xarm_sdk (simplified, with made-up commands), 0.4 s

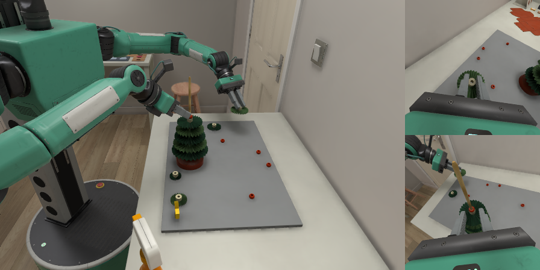R 559 -23 221, 44 63 -64, 82 -57 0, 31. L 688 258 138, 60 -47 -65, -62 -79 0, 18. Base. Camera 829 -668 591, -25 80 -55, 95 32 2
right.set_servo_cartesian([558.7, -22.8, 220.5, -179.9, -49.9, 54.9])
right.set_gripper_position(242)
left.set_servo_cartesian([688.5, 257.9, 137.7, 180.0, -49.8, -38.1])
left.set_gripper_position(136)
base.move(0.0, 0.0, 0.0)

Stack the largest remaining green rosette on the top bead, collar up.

right.set_servo_cartesian([591.6, -68.8, 217.8, -179.8, -49.9, 51.9])
right.set_gripper_position(227)
left.set_servo_cartesian([661.9, 199.0, 211.8, 180.1, -49.9, -42.5])
left.set_gripper_position(133)
base.move(0.1, -0.1, 0.0)
